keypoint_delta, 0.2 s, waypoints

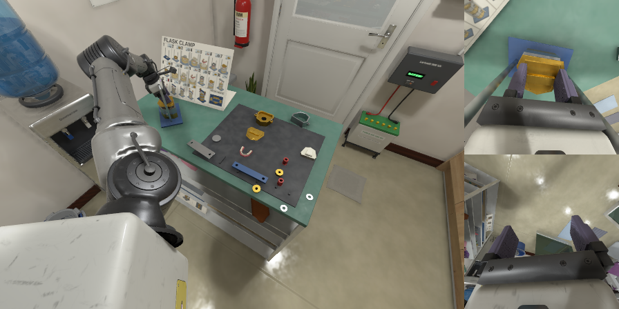R 357 376 -369, 0 100 0, 12 0 -99, 94. L -324 558 778, 28 96 10, 31 1 -95, 49. Base. Head 83 53. Camera 675, 0 80 61, 100 0 0

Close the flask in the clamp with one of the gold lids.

R500500500 L501501501497500509503500491 B500500500 E500500
